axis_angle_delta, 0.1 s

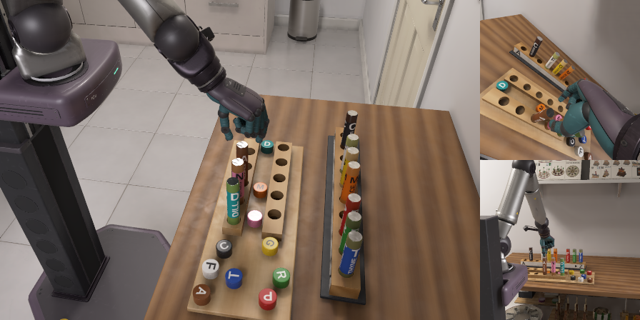R 500 -91 169, 0 -1 -100, 100 2 0, 28, tips 15 17 124, 15 77 126, 6 44 74, -10 40 66, -22 39 59. Base. Camera 613 -753 685, -14 74 -65, 98 18 -1

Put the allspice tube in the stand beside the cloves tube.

position: -0.5 0.4 -0.3; rotation: 0.57 0.28 0.77 0.2; gripper: 2.9; thumb: 0.0 -0.1 0.0; index: 0.0 0.0 0.0; middle: 0.0 0.0 0.0; ring: 0.0 0.0 0.0; little: 0.0 0.0 0.0
base: 0.0 0.0 0.0
